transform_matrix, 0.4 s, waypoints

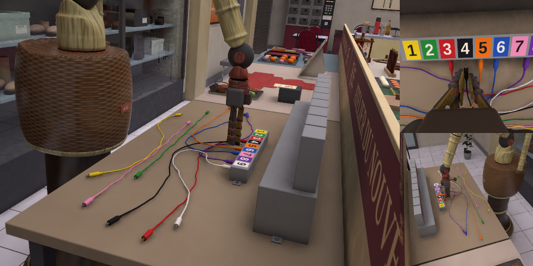R 586 48 43, 1 0 -100, 1 -100 0, 10. Base. Camera 839 -1136 486, -28 90 -34, 94 32 7
matrix: 1.000 0.006 0.005 0.586 0.006 -1.000 0.000 0.048 0.005 0.000 -1.000 0.043; gripper: 0.010
base: 0.000 0.000 0.000

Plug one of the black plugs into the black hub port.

matrix: 1.000 0.007 0.004 0.595 0.007 -1.000 0.000 0.048 0.004 0.000 -1.000 0.041; gripper: 0.000
